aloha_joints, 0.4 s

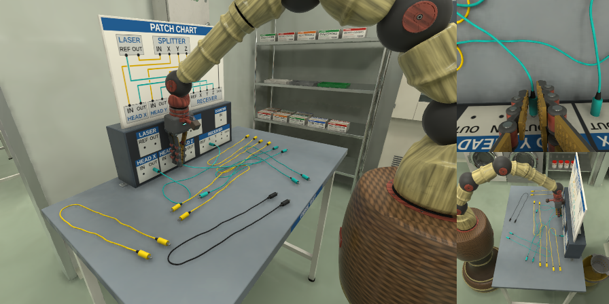R joints 2 36 22 70 -3 44 15, 767 -31 53, 14 -5 -99, 25 97 -1, 12. Torso joints 204. Base. Camera 295 604 418, 36 -84 -40, -92 -39 -2
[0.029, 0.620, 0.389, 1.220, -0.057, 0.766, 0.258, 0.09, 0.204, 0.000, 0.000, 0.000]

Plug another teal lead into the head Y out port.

[0.032, 0.621, 0.390, 1.215, -0.060, 0.742, 0.260, 0.00, 0.204, 0.000, 0.000, 0.000]
